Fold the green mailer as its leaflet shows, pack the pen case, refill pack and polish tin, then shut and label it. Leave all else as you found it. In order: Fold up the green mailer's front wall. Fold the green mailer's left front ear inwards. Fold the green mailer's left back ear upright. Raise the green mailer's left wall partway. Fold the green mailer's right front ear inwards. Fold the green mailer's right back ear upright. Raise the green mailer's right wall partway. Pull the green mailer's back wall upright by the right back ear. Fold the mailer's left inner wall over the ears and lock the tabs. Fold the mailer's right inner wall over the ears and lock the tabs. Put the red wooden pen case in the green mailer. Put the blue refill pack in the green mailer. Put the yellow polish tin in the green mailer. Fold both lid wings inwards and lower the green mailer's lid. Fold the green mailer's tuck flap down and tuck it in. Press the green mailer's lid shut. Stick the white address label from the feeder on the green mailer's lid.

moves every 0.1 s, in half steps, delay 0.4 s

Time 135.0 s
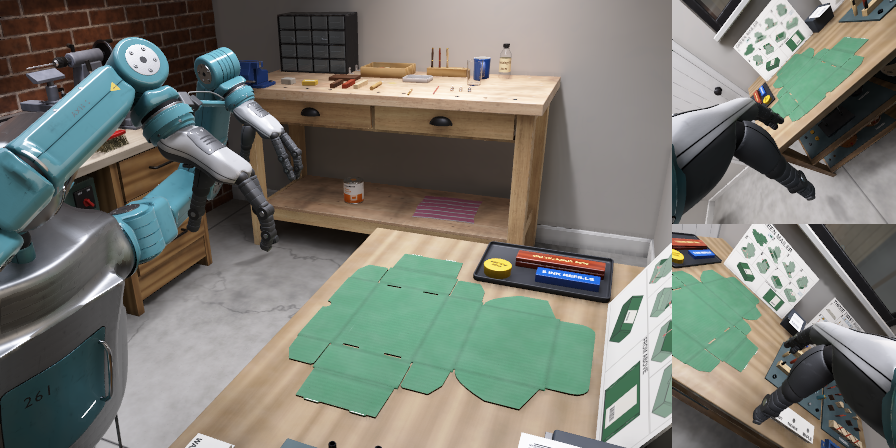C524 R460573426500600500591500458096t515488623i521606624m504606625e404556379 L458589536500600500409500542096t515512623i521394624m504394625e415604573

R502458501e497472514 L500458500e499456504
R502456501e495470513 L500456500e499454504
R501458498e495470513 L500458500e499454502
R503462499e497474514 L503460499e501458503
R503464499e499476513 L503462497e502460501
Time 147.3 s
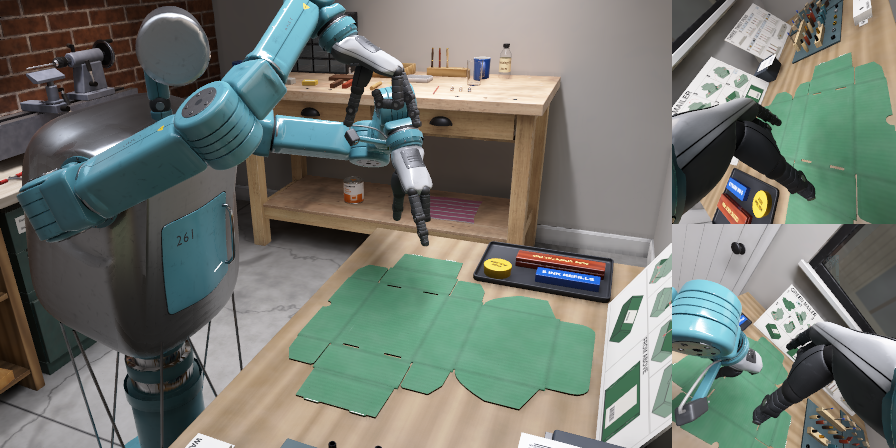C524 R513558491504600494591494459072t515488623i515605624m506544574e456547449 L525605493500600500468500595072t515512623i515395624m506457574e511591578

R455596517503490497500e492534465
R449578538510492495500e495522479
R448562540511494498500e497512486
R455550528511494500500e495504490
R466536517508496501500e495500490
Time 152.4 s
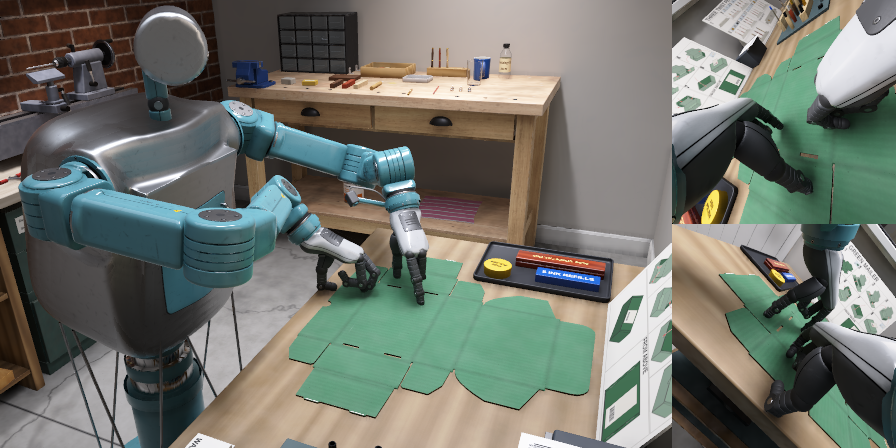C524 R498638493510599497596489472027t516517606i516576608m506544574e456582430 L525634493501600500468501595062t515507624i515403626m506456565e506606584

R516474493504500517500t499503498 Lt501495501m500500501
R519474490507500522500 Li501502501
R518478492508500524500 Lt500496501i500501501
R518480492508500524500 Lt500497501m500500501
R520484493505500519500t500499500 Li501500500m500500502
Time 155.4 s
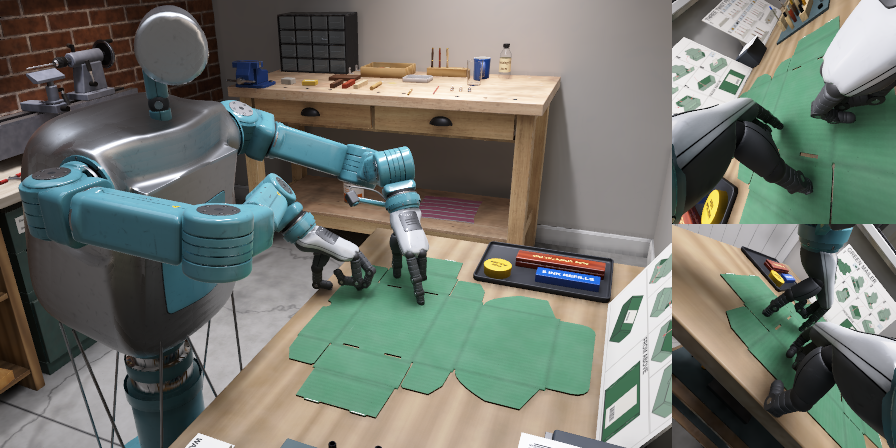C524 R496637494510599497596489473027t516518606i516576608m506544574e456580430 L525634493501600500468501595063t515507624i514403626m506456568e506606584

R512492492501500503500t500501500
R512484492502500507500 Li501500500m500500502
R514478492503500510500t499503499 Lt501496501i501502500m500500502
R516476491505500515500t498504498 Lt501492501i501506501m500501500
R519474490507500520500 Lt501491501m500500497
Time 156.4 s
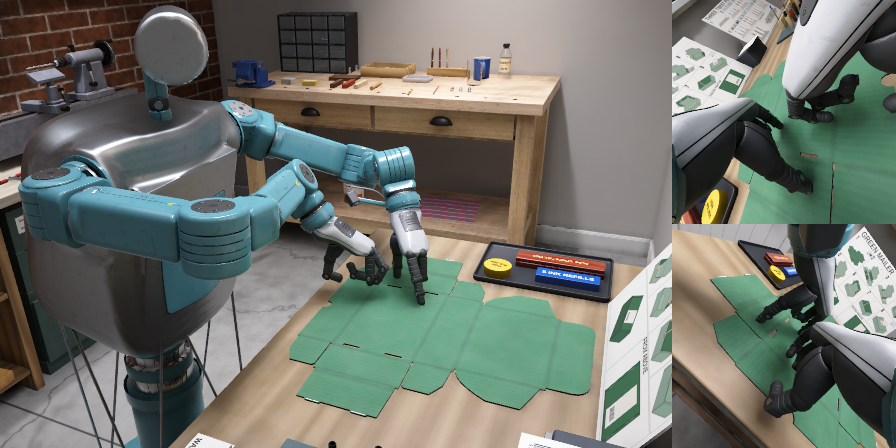C524 R500632492497600501596503472027t516518607i516576608m506544574e455577428 L525634493501600500468501595063t515507624i515402626m506457570e506606584

R454514514489498463500e499492497 Lt500497501i501500500m500500503
R444516485488490453500e483498467
R450514446490482453500e461502435 Lm500500502
R455522422494478472500e439506410 Lm500500502
R460528420499478491500e425506406
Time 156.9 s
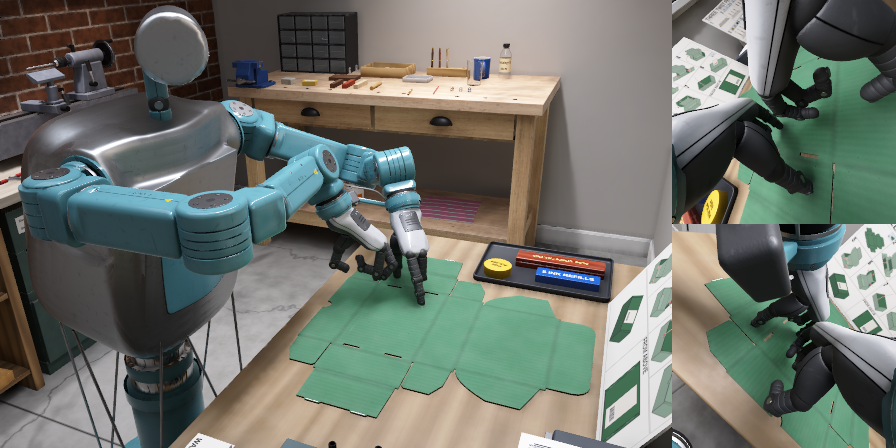C524 R501629491488599503595512472027t516518606i516576608m506544574e455575429 L525634492501600500468501595063t515507624i514402625m506456568e506606584

R477522448500486500500e448504441 Lt500498500
Re482502480 Lm500500501
hold
hold
hold
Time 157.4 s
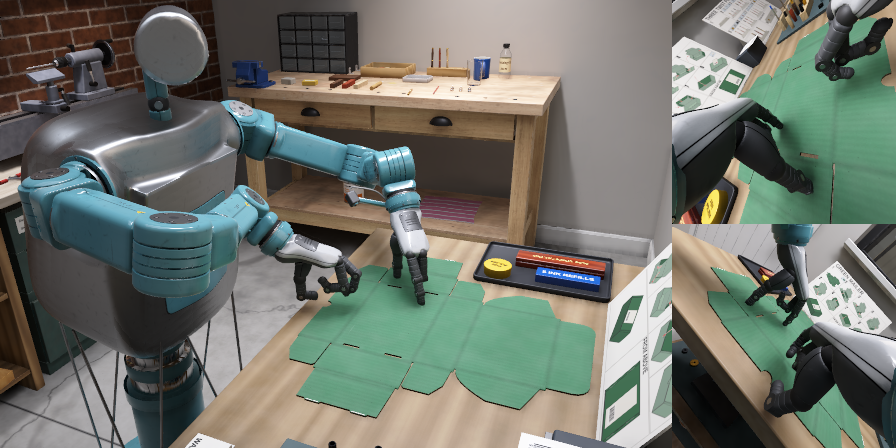C524 R489634478520598498597480487027t516518606i516576608m506544574e443576411 L525634493501600500468501595063t515507624i515402625m506456572e506606584

hold
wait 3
R512504520500506504500
R523504539502512507500
R527502547502514507500
R525502546502512507500
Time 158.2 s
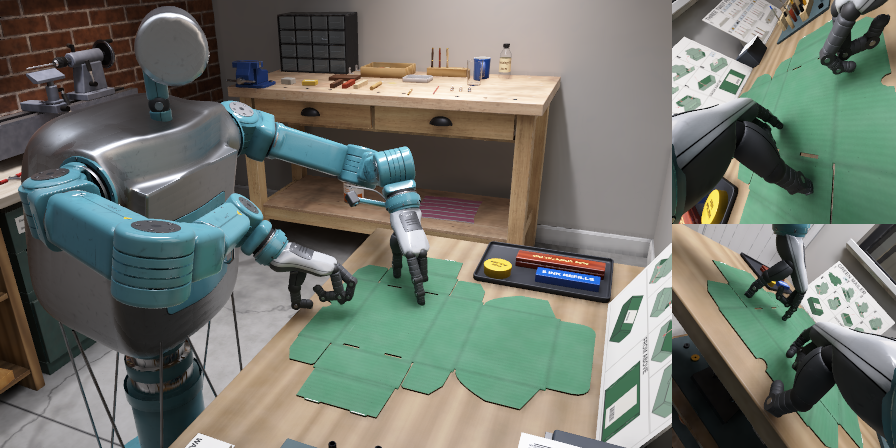C524 R488635476519598498598480490027t516518606i516576608m506544574e441576409 L525634493501600500468501595063t515507624i515402625m506457573e506607584

R524502548502512507500e540502558
R525504546500512504500e535502559
R522514538500510504500e526510549
R516526525501508503500e517518534
R515522510501504503500e509512516
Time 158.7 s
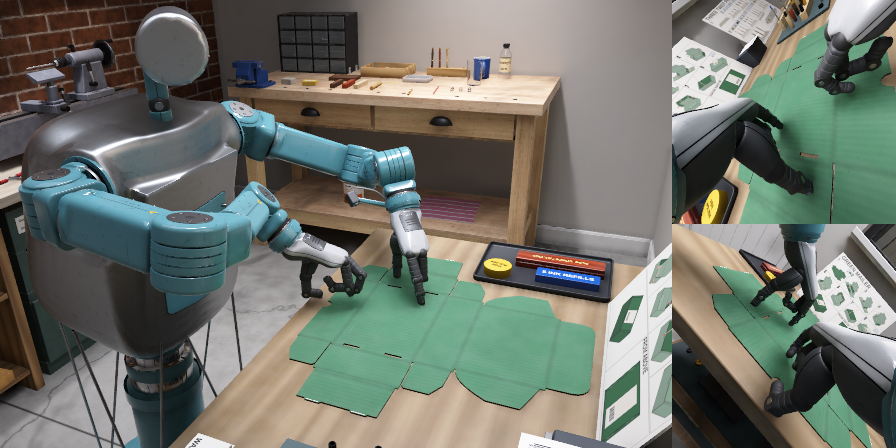C524 R492635485514599497597486481027t516518606i516576608m506544574e450578420 L525634493501600500468501595063t515507624i515402625m506457573e506607584

R519510496
R523508490
R524508488
R517500489500500500500t501500500
R513494490501500503500
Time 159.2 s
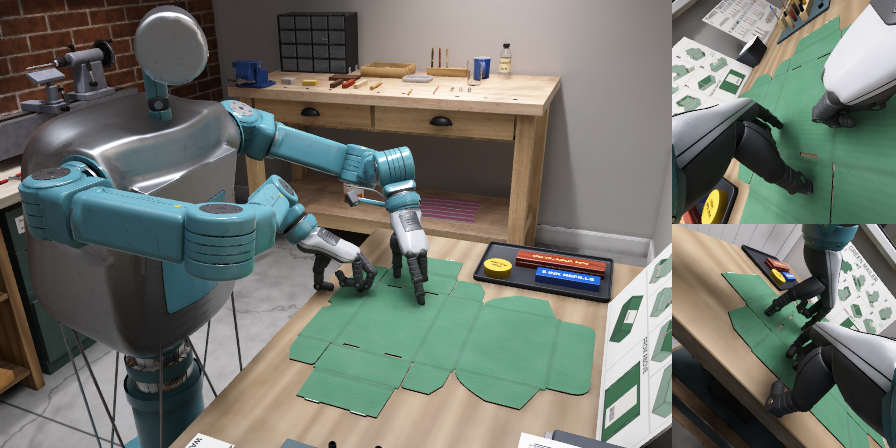C524 R496638494510599497596490472027t515518606i516576608m506544574e456580431 L525634493501600500468501595063t515507624i515402625m506457573e506606584

R512486492502500505500
R514480492503502510500t499504499
R516476491504502517500t499504498
R521474491505500519500t498505497
R524476488507500522500
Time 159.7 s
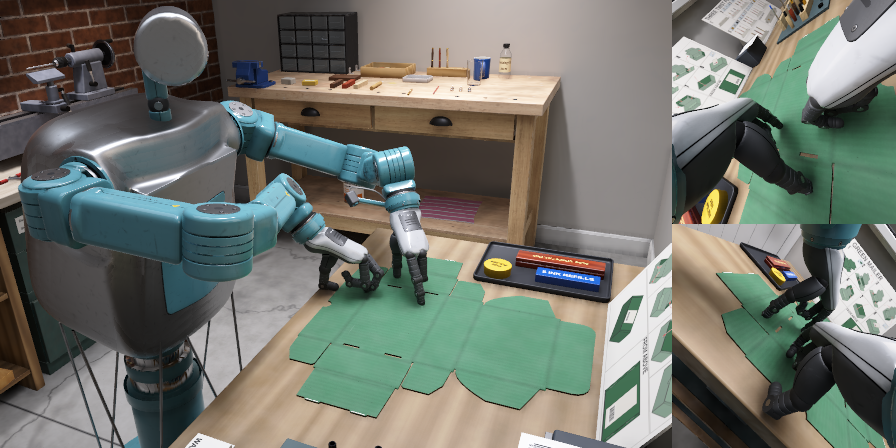C524 R499637493508600498596492473030t517515608i516576608m506544574e456579429 L525634493501600500468500595063t515507624i514401625m506457573e506607584

R521482491508500524500t499500500
R518484492507500520500
R510490495t500498501
R482502508495500485500e500488500
R453512516489498463500
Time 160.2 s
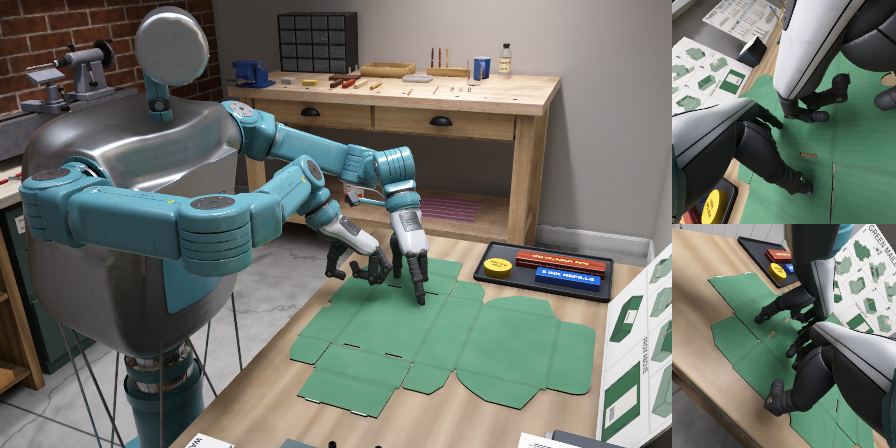C524 R501631491492600502596508472026t516519606i516576608m506544574e455576428 L525634493501600500468501595063t515507624i514402625m506457573e506606584

R445514487487490452500
R450516446490482453500
R456522421496478473500e437504409
R460528420498478493500e426502409
R477520450500486500500
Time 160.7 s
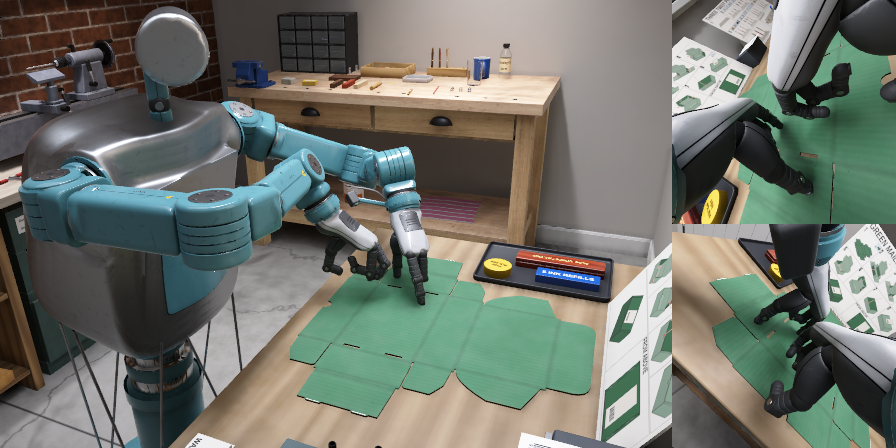C524 R498630492497600501596503472027t516517607i516576608m506544574e455574428 L525634493501600500468501595063t515507624i514402625m506457573e506607584

R494510483
hold
hold
R514502518499506504500
R523502539500510506500
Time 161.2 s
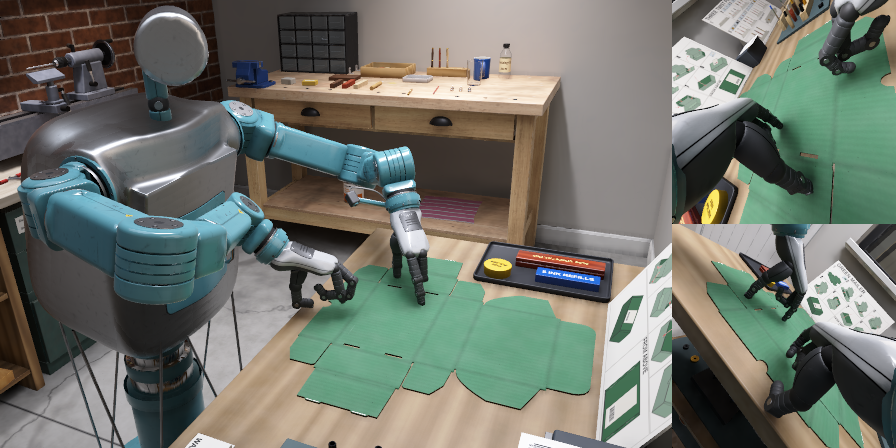C524 R488635476520598498597480489027t516517607i516576608m506544574e441576409 L525634493501600500468501595063t515507624i514402625m506457573e506606584

R526502549502512507500
R524500548502514507500e544500558
R524502548502514507500e541500561
R525504546502512507500e535504559
R520516536500510504500
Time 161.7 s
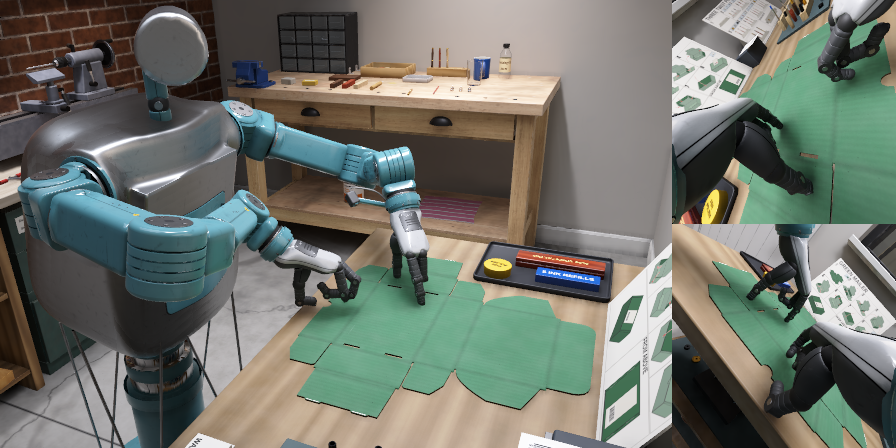C524 R490635480517598497597483486027t516517607i516576608m506544574e445576414 L525634493501600500468501595063t515507624i514402625m506457573e506606584

R516526525501508503500
R515522510
R518510498
R521510491
R521510489
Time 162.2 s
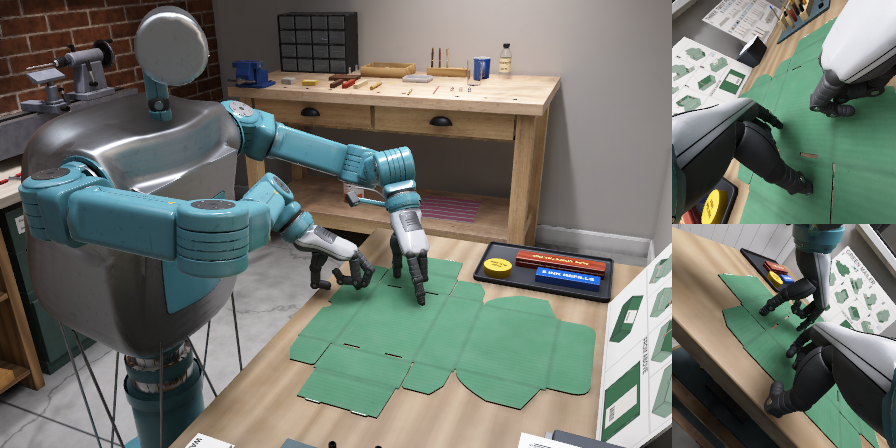C524 R495636492511599497596489474027t516517607i516576608m506544574e455578428 L525634493501600500468501595063t515507624i515402625m506457573e506606584

R514510491t502500500
hold
Rt501502499 L501532503499500502500
Rt501503499
hold
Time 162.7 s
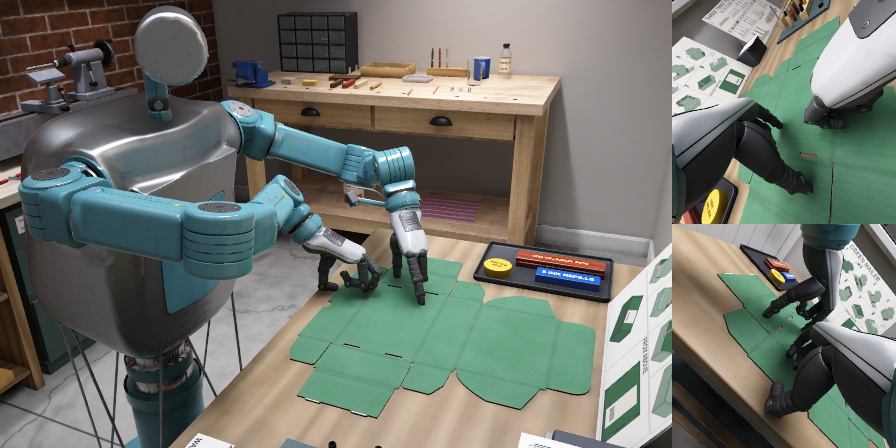C524 R498638493510600498596490473029t515516607i516576608m506544574e456579430 L525634493501600500468500595063t515507624i514401625m506457573e506606584

R511510494 L500532504
R511506494t500503499
R511500494500500500500t500504498
R511498494499500502500
R511494494
R512490496501502503500t499504498
R513490494502502505500
R513488494502500505500t499505497
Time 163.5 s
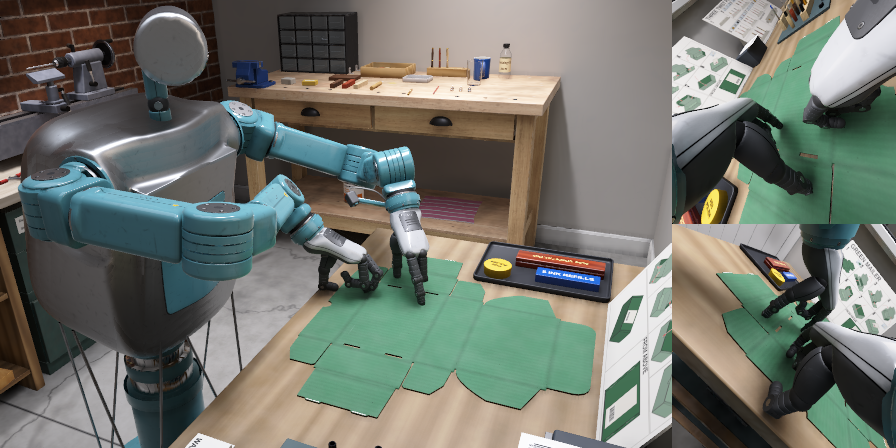C524 R498638493509600498596491473029t517516607i516576608m506544574e456579429 L525634493501600500468501595063t514507624i514402625m506457573e506607584

R513486494502500505500t499505497
R516486493502502507500
R516486493502502507500
R515488495t498504497
R508496497t499501499 Li501500501
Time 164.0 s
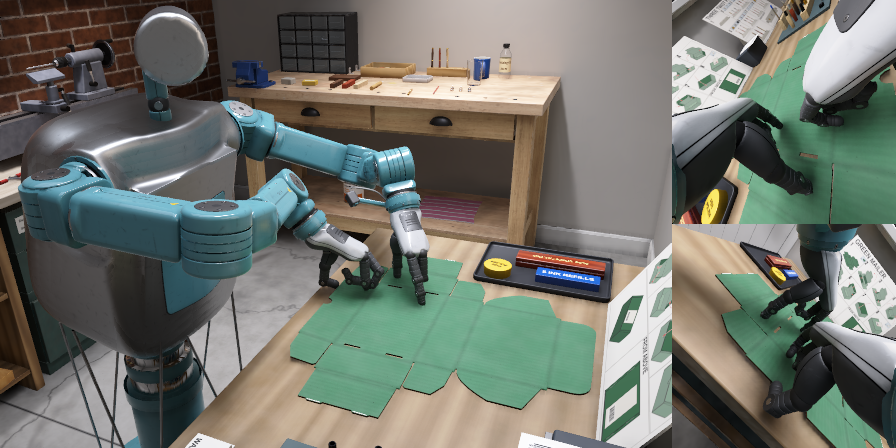C524 R498636493505600499596495473028t517516607i516576608m506544574e456578429 L525634493501600500468500595063t514507624i514402625m506457573e506607584

Rt500497501
hold
R503502499
Lt501494502i501503501
R499504502498498495500e500494500 Lt501492502i501505501m500500497
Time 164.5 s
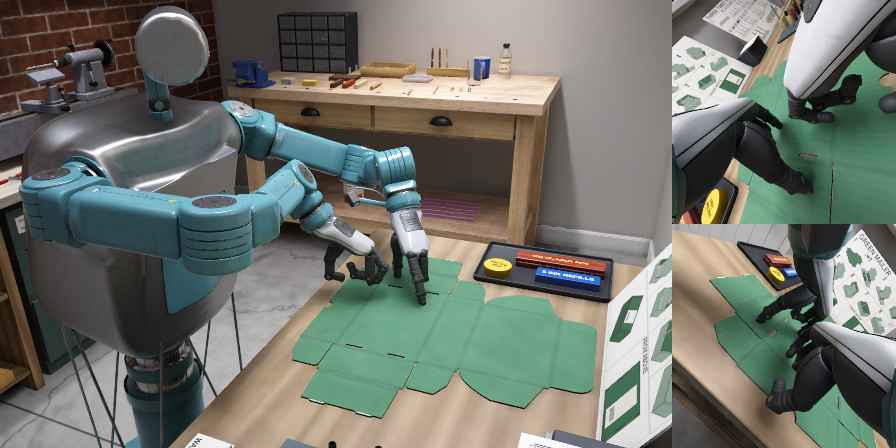C524 R500633492501600500596499472024t515521605i516576608m506544574e456577429 L525634493501600500468500595063t515507624i514402625m506457573e506606584

R492508505495498481500e503496508 Li501506501
R484510509492498471500 Lt501488502i501509501m500500497
R483512511493498469500 Lm500500497
R487516510494498476500 Lt501490502i501508502m500500497
R494520504 Lt501492501i501505501m500500497
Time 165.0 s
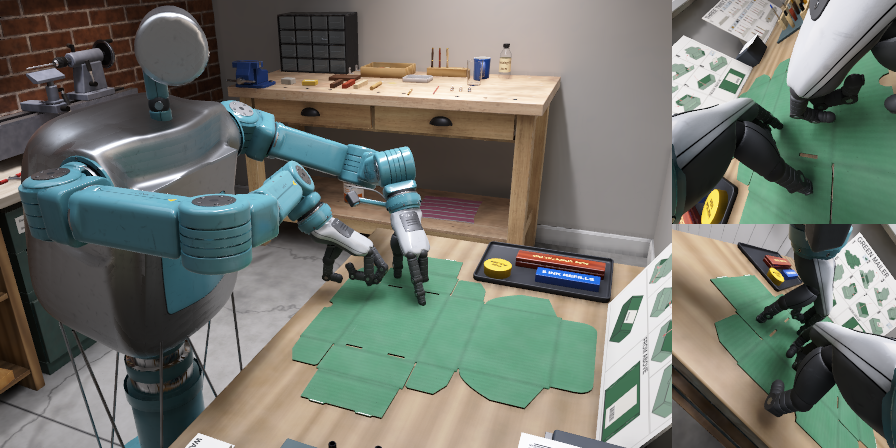C524 R500633492504600499596496473027t516518606i516576608m506544574e455576429 L525634492500600500468500595063t514507624i514402626m506456571e506606584

R505518498 Lt501494501i501504501m500499498
R513512494 Lt501495501i502503501
R518508492t501499501 Lt501496501i501502501m500500502
R521508491 Lm500501503
R518508492 Lt501497501i501501500m500501504
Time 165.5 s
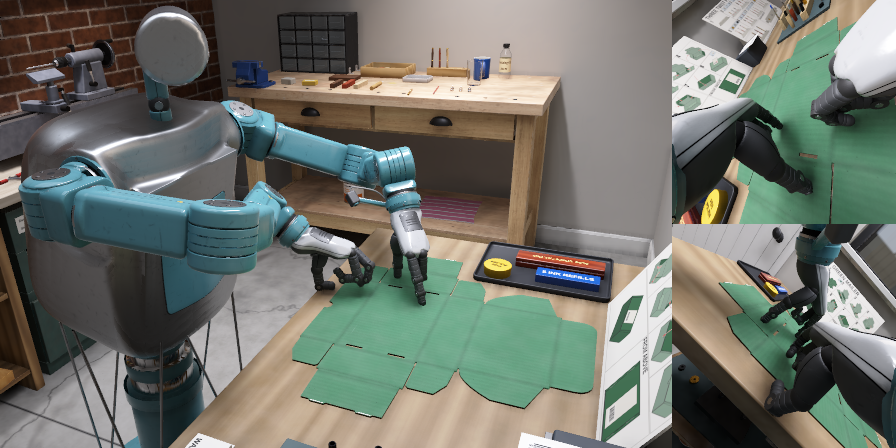C524 R497637494524597494594476475027t516518606i516576608m506544574e457579432 L525634493500600500468500595063t514507624i514401625m506456567e506606584

hold
R514508492 Lt502496501i502502501
R511502494t500501499
R509498493e500490500 Lt501497501m500500501
R508494495500502500500t499502499 Lt501495501i501504501
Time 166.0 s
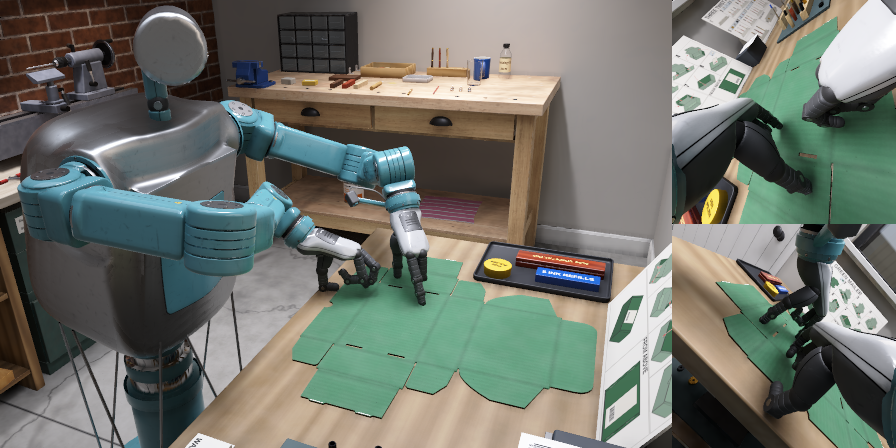C524 R499636493523597494594477475029t516516607i516576608m506544574e457579431 L525634493501600500468500595063t514507624i513401625m506457570e506606584

R510492495t499503499 Lt501491502i501508501m500500499
Lt501486502i501512502m500500497
Rt499504498
Rt498504498 Lt501488502i501510502m500500497
Rt498505497 Lt501491502i501507502m500500497
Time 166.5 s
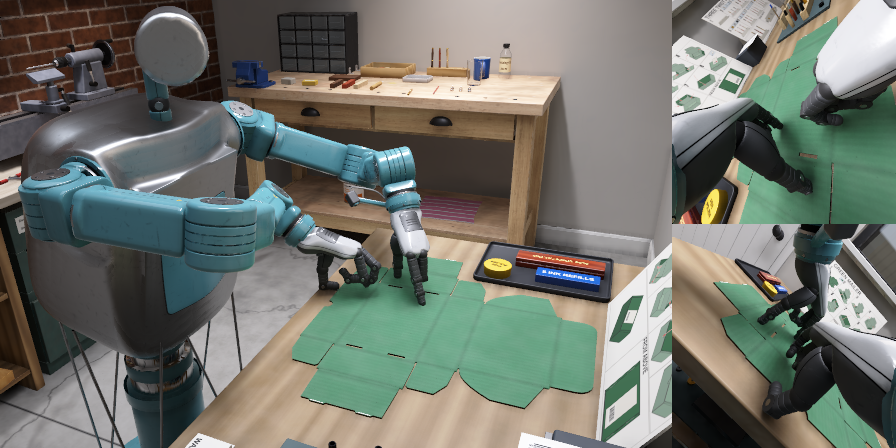C524 R499635493522597494594477475030t517515607i516576608m506544574e457578431 L525634493500600500468500595063t514507624i514402626m506457571e506606584

R510496495501500503500 Lt501493501i501505501m500500497
R511488494500500504500 Lm500499498
R516480493501502509500 Lt502490502i502507501
R520476493505502515500 Lt501486502i502510501m500499499
R525476490507500522500t498504497 Li502509501m500499499
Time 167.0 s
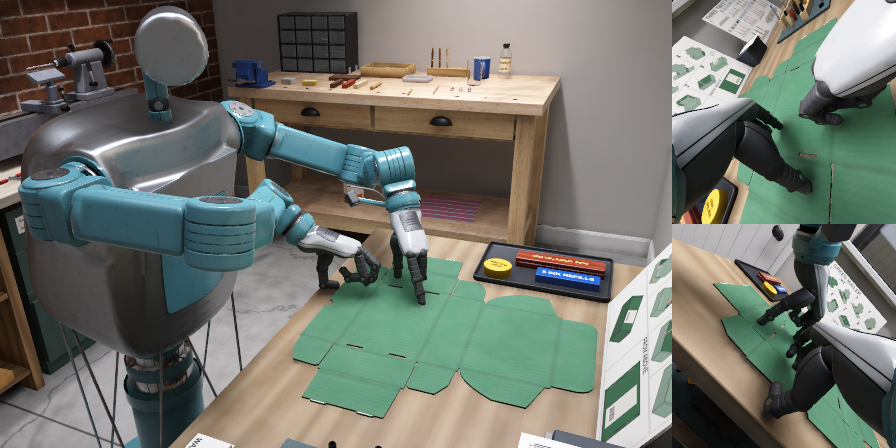C524 R499635493522597494594477475028t516516607i516576608m506544574e457577431 L525634493501600500468500595062t514506624i513402626m506457566e506606584

R521480491507500526500t500499500
R520484493506500524500t501497501 Lm500500499
R520488493507500522500
R515492495505500515500
R507496498502500507500
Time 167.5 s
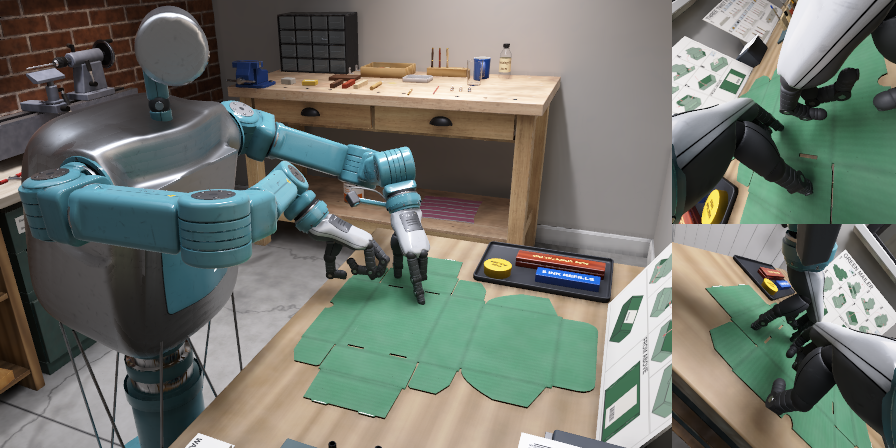C524 R502630491509600498596491474024t515521605i516576608m506544574e455574429 L525634492501600500468501595062t514507624i514406627m506455564e506606584

hold
hold
hold
R486502480499494491500e485494473 L499524502
R470502462496488481500e469492447 L500516500
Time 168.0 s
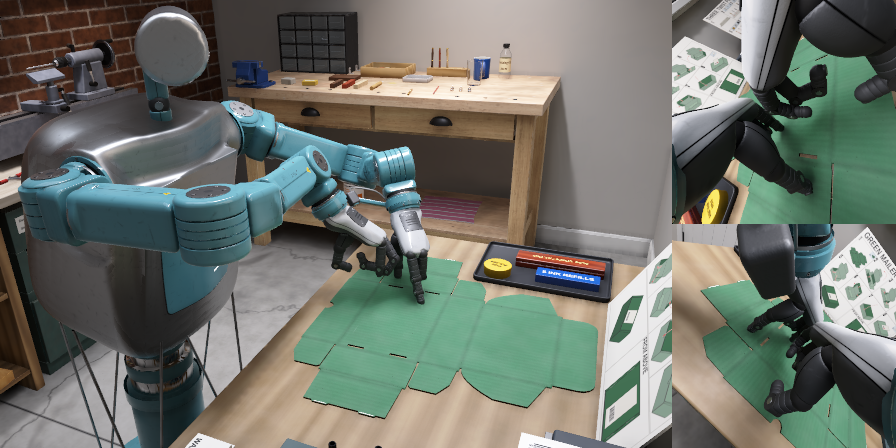C524 R504627491495600501596505474027t516518606i516576608m506544574e455573428 L525634492501600499468501595061t514507624i514407627m506455563e506607584

R462502455496486477500e461498440 L500512500
R461502457496486477500e459502441 L497510503
R461502457497486480500e455504444 L489510506t501492502i501501500m500500499
R462504459496486481500 L480510507t501494501
R460516470498490484500 L474512507502502501500t502497501i500497499
R462528483498494489500 L471512508t504497500i500498499
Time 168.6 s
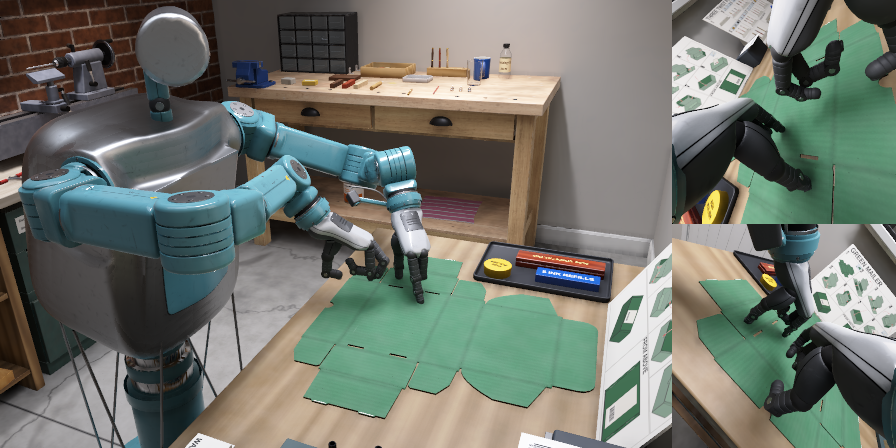C524 R499627484507600499598493481027t516518606i516576608m506544574e450572420 L525633492500600500468500595055t514503625i515411628m506455563e506606584

R477522493498496493500 L471512508499502502500t504497500i500499499
L471512508
L471512508499502502500t504499500i500498499
L471512508t505503501i501494499
L471512508t505506500i501492498m500500501
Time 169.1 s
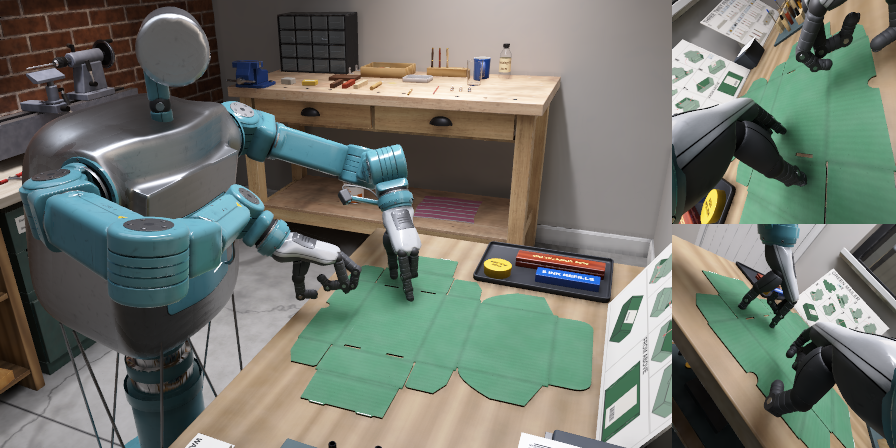C524 R489630475523597498597477491027t516518606i516576608m506544574e439576407 L521633494501600500469500595047t511496626i515414628m506455562e506607585

L473512509t505507500i501491498m500500502
L483512506499502502500t505504500i500494499m500500503
Lt504499500i500499499m500500502
Lt503498500m500500499
Lt504497501i501500500
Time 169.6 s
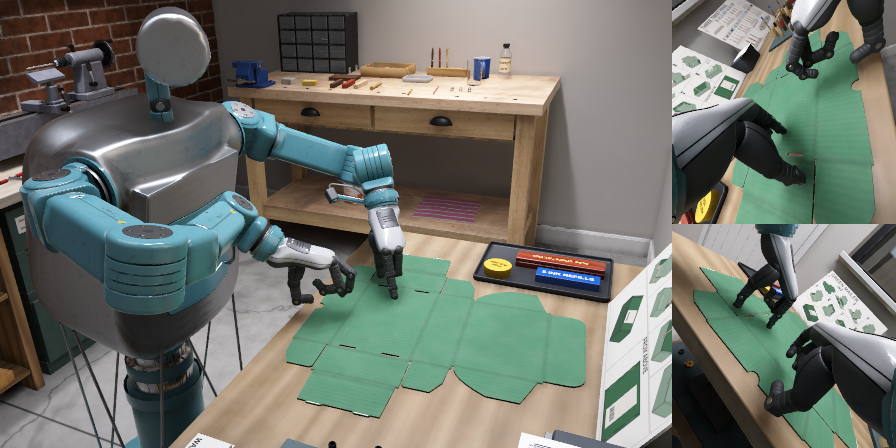C524 R488631475525597498597475492027t516518606i516576608m506544574e439577407 L514633495501600500470500595046t510495626i515413628m506455563e505608587

Lt504498501
Lt503499500i500497499
R500500500 Lt503498500i500498499
R497500501 Lt503497500i500500499
Lt504497501
Lt504499501i501497499
Lt504501501i501495499
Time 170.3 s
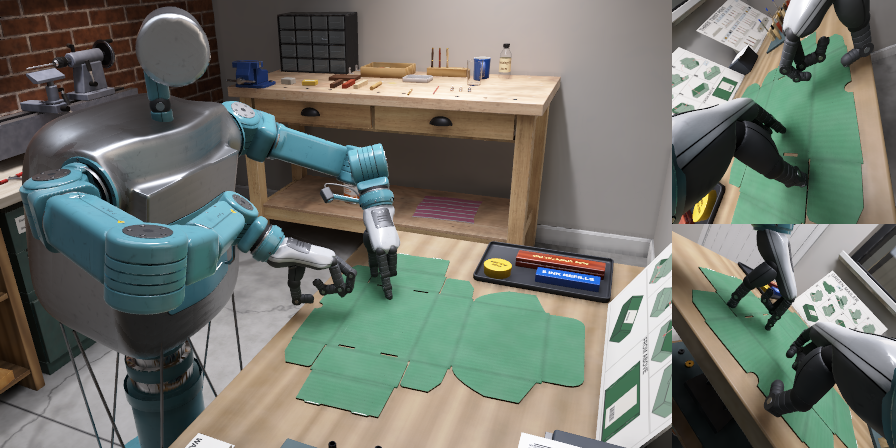C524 R488631475525597498597475492027t516518606i516576608m506544574e439576407 L512633496500600500471500596049t512498625i515412628m506455563e505608588

Lm500500501
R508500475500502504500 L502496505502496501500t503497500i500499499
R522498433501504513500e449480461 L510466513502492501500t503494501i500503500m500499500
R531496403504506519500e428472448 L529452524500482500500t502493500i500505500
R532496395504508519500e431476456 L548470542501470503500t501496500i500501499m500500499
R532498395504508519500e440482466 L561490554505462504500t501499500i500497499
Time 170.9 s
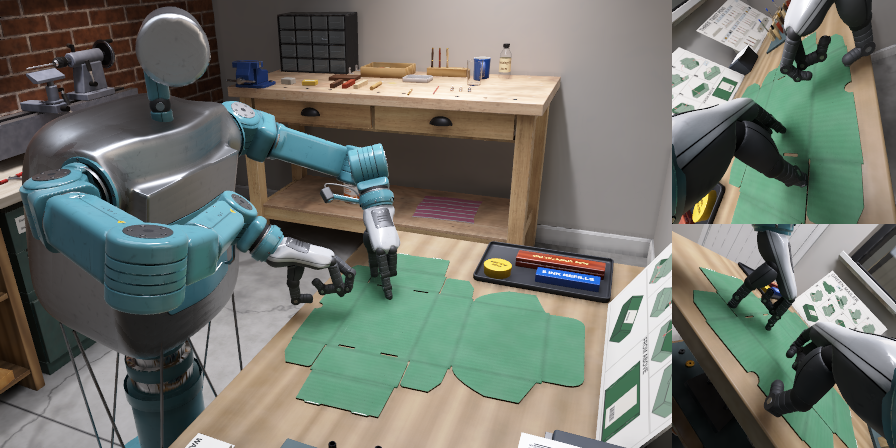C524 R488631475525597498597475492027t516518606i516576608m506544574e439576407 L512633496500600500471500596049t512498626i515412628m506455564e505608588

R534498395502506518500e452486475 L564496557505460504500t500515498i500481497m500503509
R532498395502506518500e465488484 L562494556505460504500m500503509
R532498395504508519500e478490491 L561496558505460504500m500501508
R534496397502508518500e487494495 L559500553506464502500m500499504
R530500400502506518500e498498499 L550512543506470502500
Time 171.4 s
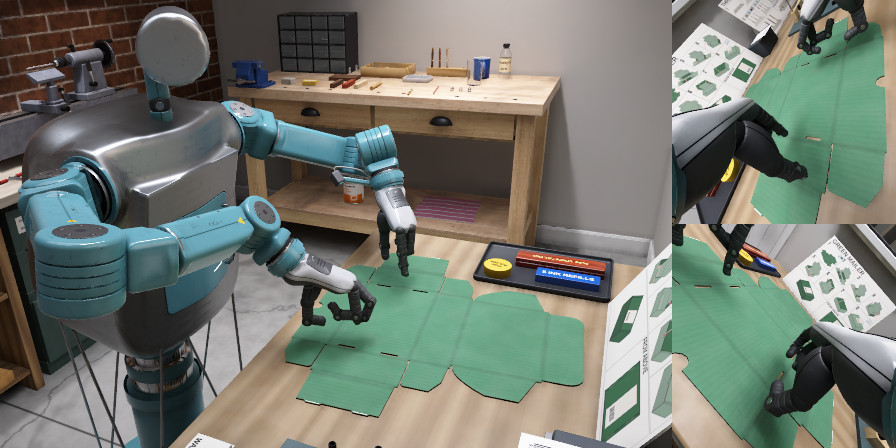C524 R495630452509600499599491486027t516518606i516576608m506544574e423571396 L522626505498600502452497587038t515491626i516420629m506455563e506603593

R526512418501504513500e507500503 L534522528504480501500
R519530445501504509500 L516530513502490501500
R512538475 L507530503
R505536491 L503526499
R496522499 L496518500
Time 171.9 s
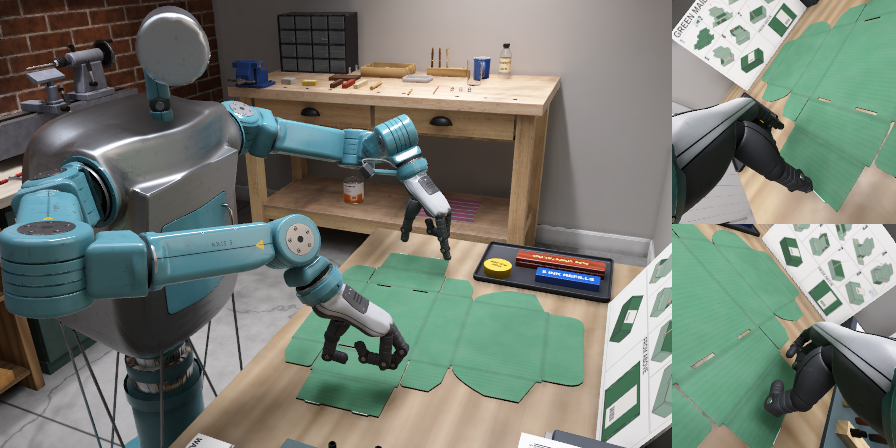C524 R502630424492600502598508480027t516518606i516576608m506544574e418569394 L537626519494600505425492566061t515505625i515403626m506457574e504600599

R483510506500502500500 L489508502500502500500
R473502509500504500500 L486500503500504500500i500498499
R470502510500504500500 L483500504500504500500
R471502508 L483502504500504500500i499497498
R471502508499504502500i500500499 L483502504i499496498
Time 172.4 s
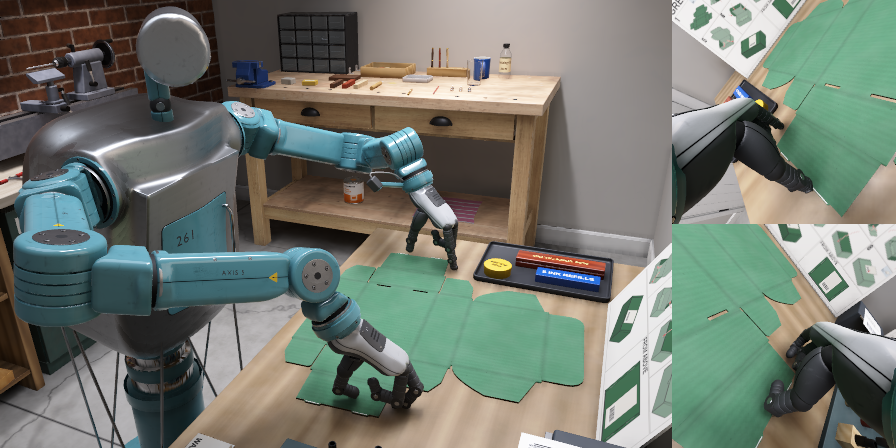C524 R505637416488599503597512478027t516518606i516576608m506544574e420572394 L539633521493600505422491562061t515505624i515403626m506457574e503603601

R469502507 L484500502500504500500i500495497
R471500508500504500500 L484500502
R471500508 L481500504500504500500i501496497
R471500508500502500500 L483500504i500499500
R478500507500502500500 L488500504500502500500i500501501
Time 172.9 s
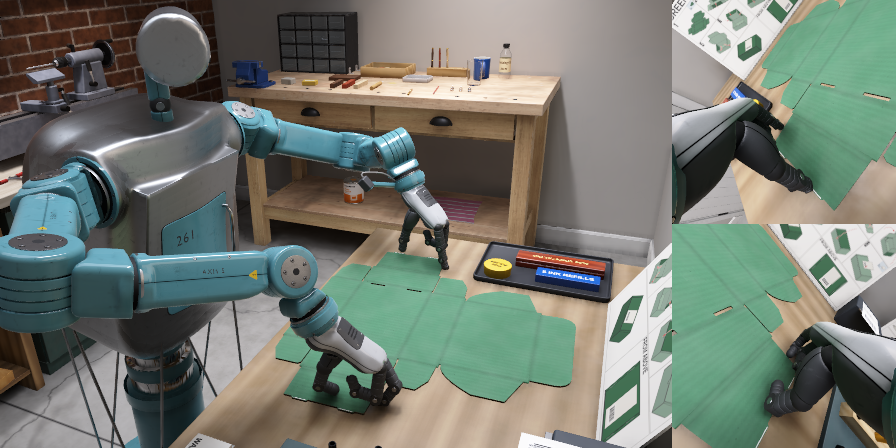C524 R497638418488599503596512475027t516518606i516576608m506544574e414572392 L535633522494600505424492565061t515506624i515404626m506457574e502603603

Ri500500501 Li500502502
Li500502501
Li500502501
R500500500 Li500503501
hold
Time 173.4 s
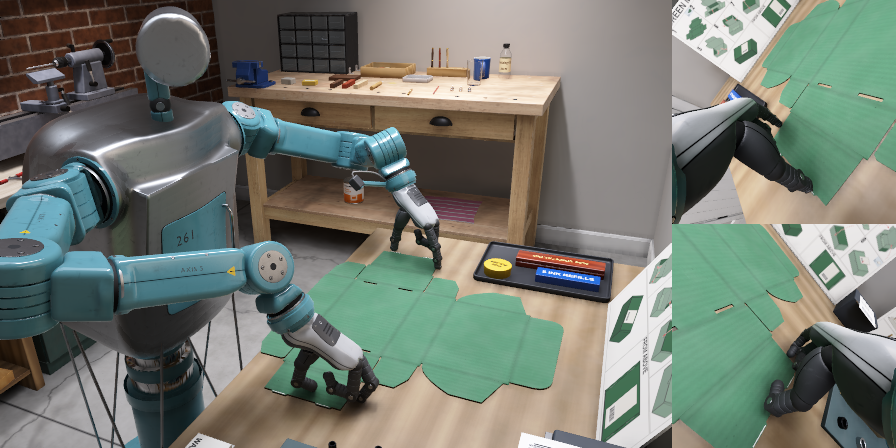C524 R490638420489599503595512472027t516518606i516576607m506544574e409573390 L531633523494600506426492567063t515506624i515399624m506457574e501603605

L500502500
L498502499501500503500
hold
L500502500
Li501503500
R501486513499500497500 L501490496500502500500
R503458537497498490500 L504466491500504500500
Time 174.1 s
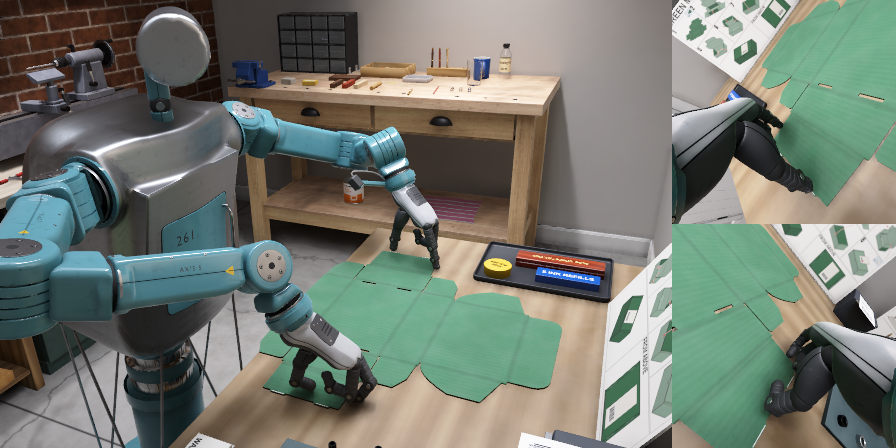C524 R490637420489599503595512472027t516518606i516576608m506544574e409573390 L531633523494600506426492567062t515506624i515400625m506457574e501603605

R504452568497494480500 L503456475498512499500i500499500
R499474596496492473500 L497472454497522497500i500498500
R495494612495490470500e542508514 L494492440497530497500
R495498616493490467500e560514523 L493500435494532498500i500499500
R495500616493490467500e574522531 L492500437494532498500
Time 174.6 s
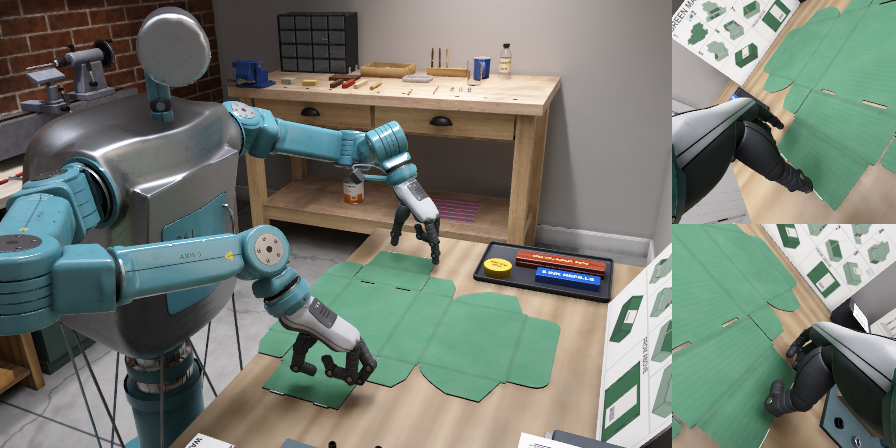C524 R490632426494600502596506473027t516518606i516576608m506544574e409571391 L531628521494600505428492569061t515506624i515403625m506457574e502602604

R495500616493490467500e587530542 L492500437495532496500
R495500616493490467500e594538556 L492500437495532496500
R497498617496490466500e598540575 L492500437495532496500
R497498591498492473500 L493500452494524498500
R499500542 L496500477
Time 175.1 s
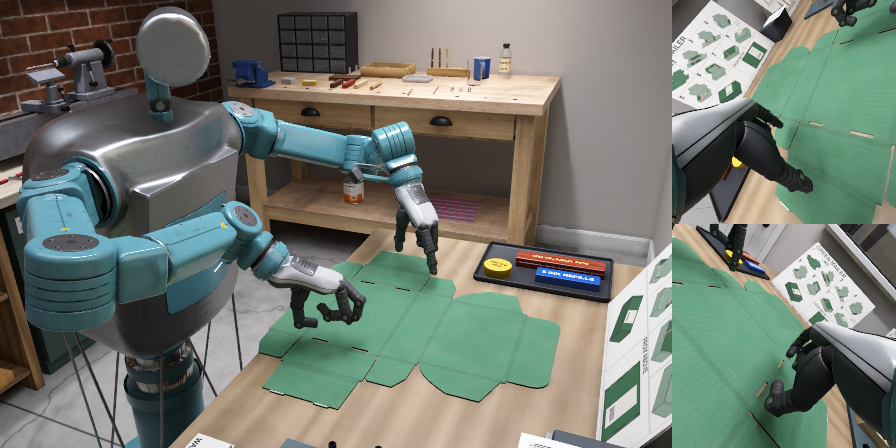C524 R491630456523597496596477483027t516518606i516576608m506544574e422574395 L529626505497600503450496586062t515506624i515401625m506457574e506603592

R499500508499498497500 L498500493498502499500
hold
hold
hold
B499500500
